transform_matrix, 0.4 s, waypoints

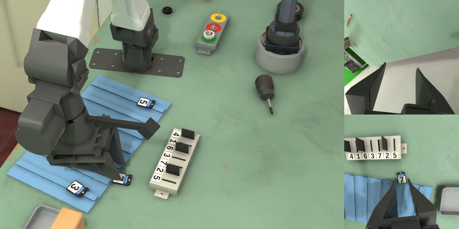R 377 -281 34, -1 23 -97, 100 -3 -2, 31. L 305 244 119, 60 -15 -78, -35 83 -43, 75. Camera 984 -139 801, -70 -6 -71, -12 99 3
right matrix: 0.029 0.999 -0.012 0.377 0.973 -0.026 0.229 -0.281 0.228 -0.018 -0.973 0.034; gripper: 0.031
left matrix: -0.714 -0.354 0.604 0.305 -0.536 0.831 -0.146 0.244 -0.450 -0.429 -0.784 0.119; gripper: 0.075

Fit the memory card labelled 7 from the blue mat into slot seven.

right matrix: 0.050 0.999 -0.013 0.376 0.956 -0.044 0.289 -0.282 0.288 -0.027 -0.957 0.016
left matrix: -0.714 -0.354 0.604 0.305 -0.536 0.831 -0.147 0.244 -0.450 -0.428 -0.784 0.119
